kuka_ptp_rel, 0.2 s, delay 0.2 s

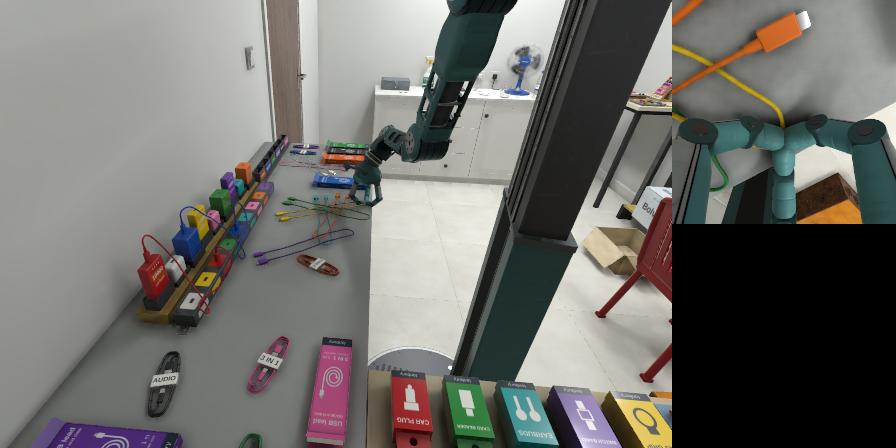R joints 62 15 67 40 -89 78, 316 -290 -2, 1 0 -100, -80 -60 0, 0, tips 0 -8 136, 7 4 136, -7 4 136. Torso joints 836. Base. Camera 107 762 580, 24 -81 -53, -96 -30 1

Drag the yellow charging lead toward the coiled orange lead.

PTP_REL {A1 2.96, A2 0.42, A3 0.00, A4 -0.44, A5 -2.17, A6 -2.01}
